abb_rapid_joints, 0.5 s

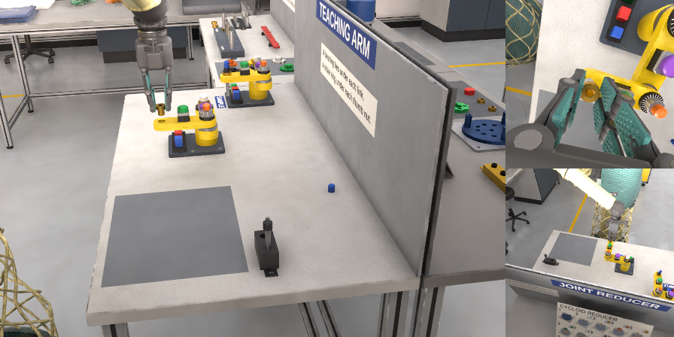R joints 123 19 60 112 -66 -64 -12, 616 65 183, 0 0 -100, 100 3 0, 23. Torso joints 662. Base. Camera 699 -1199 652, 9 88 -47, 99 -12 -2
MoveAbsJ [122.7,18.7,59.9,112.4,-65.9,-63.6,-11.9], vmax, fine, tool0;
g_MoveTo 22.8;
Set_torso [661.7];
Set_base [0.0,0.0,0.0];

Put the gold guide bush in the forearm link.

MoveAbsJ [122.4,18.6,59.6,112.5,-66.2,-63.0,-11.7], vmax, fine, tool0;
g_MoveTo 15.0;
Set_base [0.2,0.0,0.0];
